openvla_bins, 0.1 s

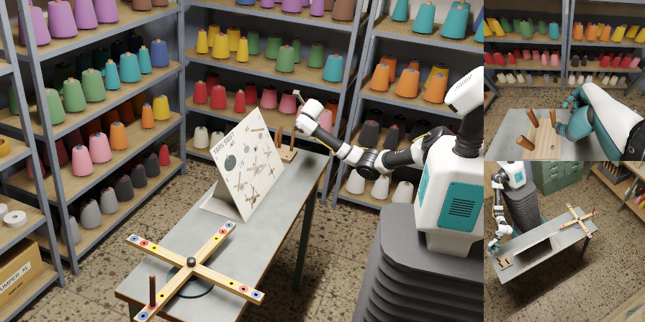R 252 -150 1958, -45 50 74, 68 -35 65, 20, tips 15 22 124, 16 71 125, 6 43 74, -10 40 66, -22 39 59. Base. Camera 1044, 6 -85 -52

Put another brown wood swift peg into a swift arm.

129 130 131 129 130 129 54 128 128 128 128 128 128 128 128 128 128 128 128 128 128 128 128 128 128
